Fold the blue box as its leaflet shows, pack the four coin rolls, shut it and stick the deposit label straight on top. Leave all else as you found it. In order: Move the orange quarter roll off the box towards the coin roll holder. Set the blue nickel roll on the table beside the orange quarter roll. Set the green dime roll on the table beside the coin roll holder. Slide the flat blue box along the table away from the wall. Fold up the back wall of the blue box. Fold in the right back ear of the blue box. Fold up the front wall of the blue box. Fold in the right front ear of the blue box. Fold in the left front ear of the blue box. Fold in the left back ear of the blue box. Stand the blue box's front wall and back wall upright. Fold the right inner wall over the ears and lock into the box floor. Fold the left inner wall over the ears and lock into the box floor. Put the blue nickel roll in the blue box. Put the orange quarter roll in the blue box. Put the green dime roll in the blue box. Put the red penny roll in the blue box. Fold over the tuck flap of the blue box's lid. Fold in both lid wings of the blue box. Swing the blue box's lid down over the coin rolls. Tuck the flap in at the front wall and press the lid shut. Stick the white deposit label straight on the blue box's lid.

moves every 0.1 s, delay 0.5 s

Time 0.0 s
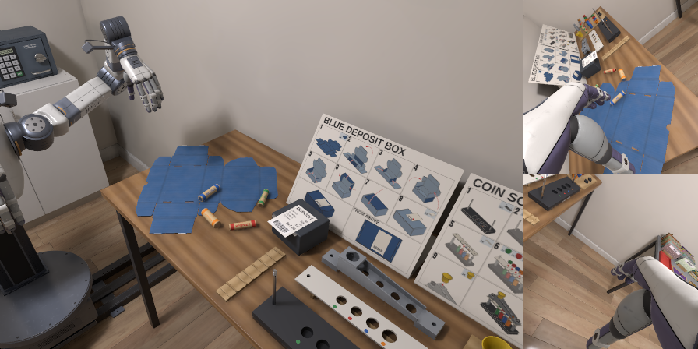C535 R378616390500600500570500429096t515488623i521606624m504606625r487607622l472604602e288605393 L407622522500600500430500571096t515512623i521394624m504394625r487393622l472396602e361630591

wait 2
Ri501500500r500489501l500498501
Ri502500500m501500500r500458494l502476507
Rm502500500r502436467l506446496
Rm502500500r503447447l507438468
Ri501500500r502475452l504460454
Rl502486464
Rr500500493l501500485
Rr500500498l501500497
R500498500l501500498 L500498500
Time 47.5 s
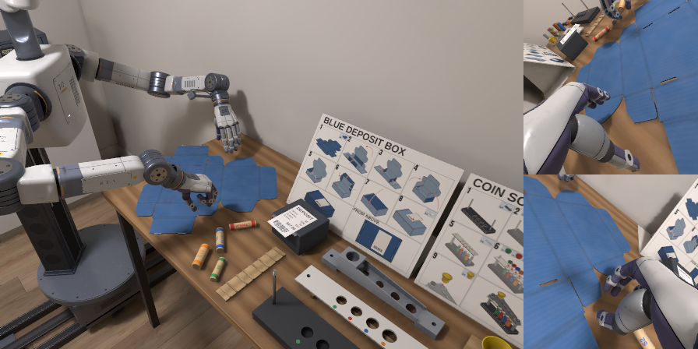C535 R456677465505600504582493557028t515525625i524568626m506569625r490540566l478539559e365617408 L466678555502600493466507594088t558482622i523380617m504379623r487385619l471394601e394650625

Lt494501504i502504504m500519512r500509507l499500500
Lt493511513i503514512m500576517r503551518l502521513
Lt485517515i503521515m501606481r506593494l511564510
Lt475517513i501525515m501585446r506588454l517581477
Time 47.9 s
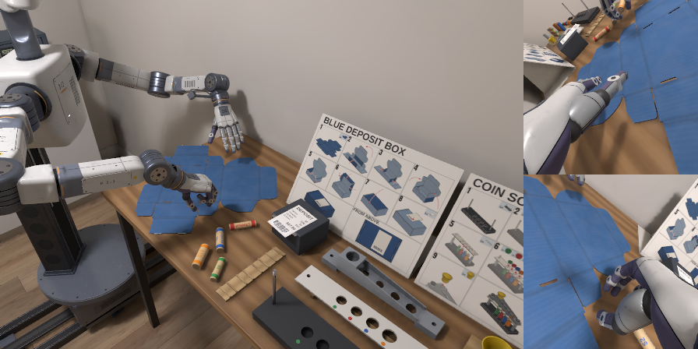C535 R456677465505600504582493557028t515525625i524568626m506569625r490540566l478539559e365617408 L466678555502600493466507594030t560399576i526359601m504350605r483361604l461380589e394650625

Lm501539443r504552441l513559455
Ll508522456
Li500503502m500500492l503501480
Lt502507497m500500497r500499494l501499493
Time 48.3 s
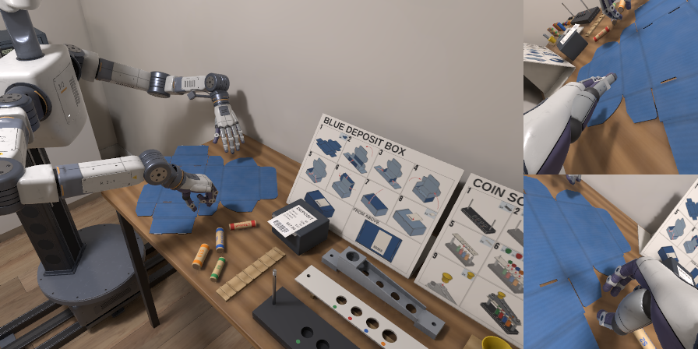C535 R456677465505600504582493557028t515525625i524568626m506569625r490540566l478539559e365617408 L466678555502600494466507594000t554414591i529376614m505442610r488433615l468422605e394650625

Rt504502500i500505500 Lt501504500r500499496
Rt527514497i502525500m500512503r500499505l500500501 Lt500503500i500501500
Rt547534485i503546493m500542502r498509534l500500516 Lt501503500
Rt548552469i503563477m499570488r494550554l493522541 Lt499502500
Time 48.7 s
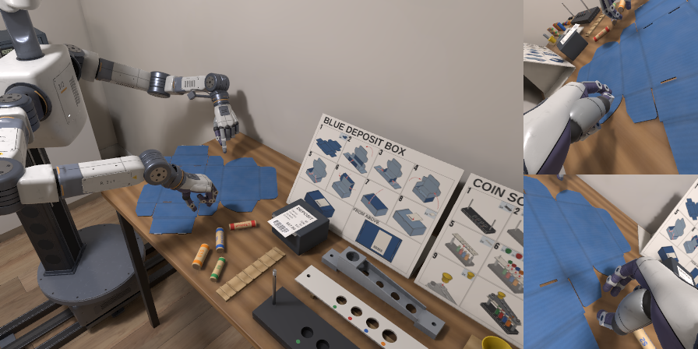C535 R456677465505600504582493557028t515525625i524568626m506569625r490540566l478539559e365617408 L466677555502600493466507594000t532418594i529389621m505460565r490463563l478463557e394650625

Rt523560457i501548476m498567477r493594534l481565537
Rt497550461i500527481m498545474r493597499l479578514 Lt499500500
Rt486531476i499509492r498562478l486561489
Rt490513490i500502498m499505495l496524486
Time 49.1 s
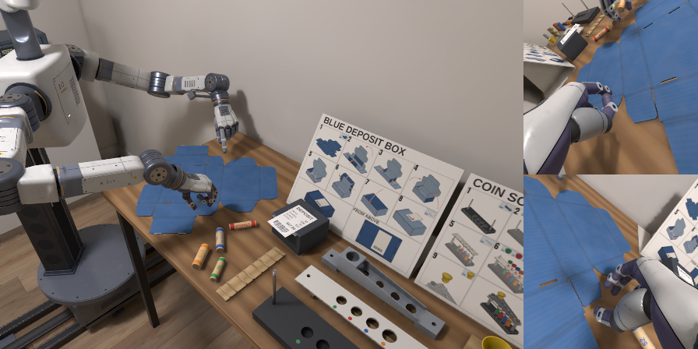C535 R456677465505600504582493557035t540537623i525591626m507582629r490538574l479539562e365617408 L466678555502600493466507594000t533421594i529390622m505460564r490462559l478462555e394650625

Rt497497505i501494506m500475517r501495504l500505496
Rt493488514i502482514m500419518r503445522l503478512
Rt485482518i502477516m501392480r507402498l513436507
Rt477482513i502482511m501417443r507407457l518421475
